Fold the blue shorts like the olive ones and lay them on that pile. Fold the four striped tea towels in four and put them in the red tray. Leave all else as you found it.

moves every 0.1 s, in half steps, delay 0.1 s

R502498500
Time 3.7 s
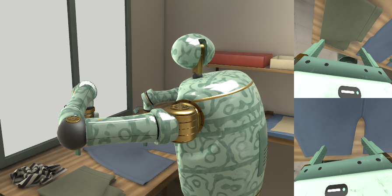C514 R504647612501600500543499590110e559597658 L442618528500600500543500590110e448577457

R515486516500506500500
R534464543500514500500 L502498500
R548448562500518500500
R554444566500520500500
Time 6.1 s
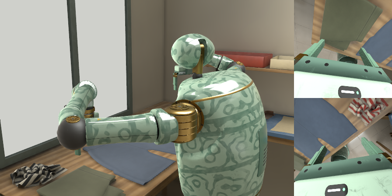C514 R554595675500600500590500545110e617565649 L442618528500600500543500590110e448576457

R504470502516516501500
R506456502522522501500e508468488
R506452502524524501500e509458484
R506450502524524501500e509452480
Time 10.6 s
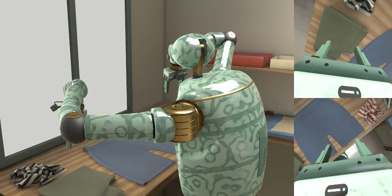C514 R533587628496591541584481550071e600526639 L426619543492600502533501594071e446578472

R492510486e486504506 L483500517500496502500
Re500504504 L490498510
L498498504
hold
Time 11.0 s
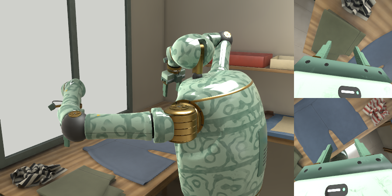C514 R531589626496593537581482555071e595526640 L424619546491600502531501595071e445578476

hold
hold
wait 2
L502496498
hold
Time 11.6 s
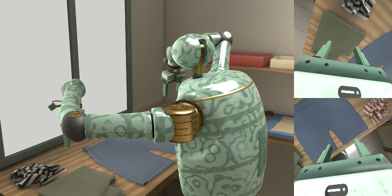C514 R531589626496593537581482555071e595526640 L424619546491600502531501595071e445578476

hold
L500500500
hold
R500506494498498498500e508462456 L500506500
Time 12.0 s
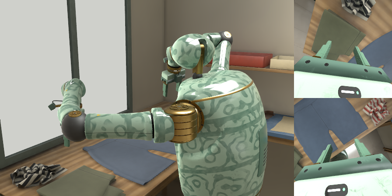C514 R531589626496593537581482555071e595526640 L424619546491600502531501595071e445578476

R498518498e519412365 L500518500e494498494
R492534504500500498500e507436366 L500536498e488500492
R484552509500500498500e480502443 L498550498e484512493
R480572513496500494500e460538503 L498558504500500498500e484524495
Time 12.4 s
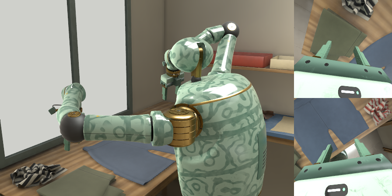C514 R529595625498593536581480556071e596514622 L423625546491600502531501595071e444579475

R482568513496500494500e463544517 L500550504e484524495
R488556506498500494500e469544515 L502540498e486524494
R490552502498500494500e471542515 L502536496e486522494
R488550504e474542513 L502532500e486518496
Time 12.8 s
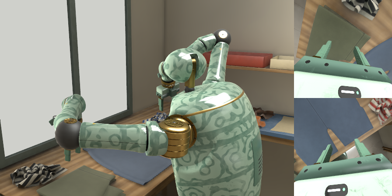C514 R526609628502594534580478556071e589523624 L423636546491600502531500595071e441584474

R490534504498500496500e490542506 L502520500500500502500e488510496
R498514500 L504502498e494496496
R502500498500500500500 Le500492498
hold
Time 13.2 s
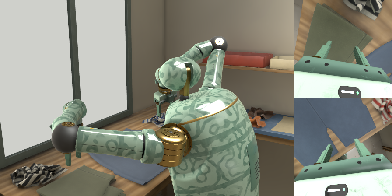C514 R524615628504594532579477557071e586531625 L423639546490600502530501595071e438586473

hold
hold
hold
R502498502
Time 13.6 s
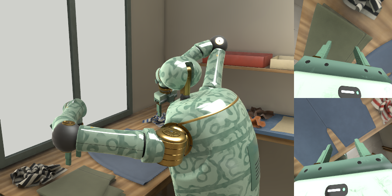C514 R524615628504594533579477557071e585530625 L424639546491600502531501595071e439585473

R502498504498502502500
R502498508494506506500e519516517
R504498512492508508500e529526527
R507500516490510508500e531532531
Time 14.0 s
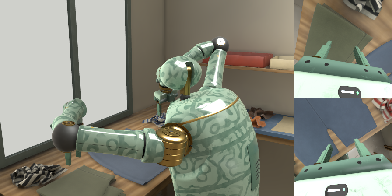C514 R524615630502595530581481555071e587532627 L424639546491600502531501595071e439585473

R507502516486510510500e537540535
R505504518484512513500e541550541
R507508518482512513500e542562547
R505514516478512513500e540574553
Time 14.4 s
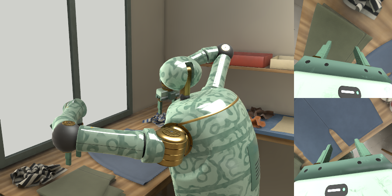C514 R526615633496598520587493549071e595540634 L424639546491600502531501595071e439585473

R500518514476510513500e536584555
R496524510474506513500e528594557
R490532502472504511500e516604557
R484538495472500509500e502612558
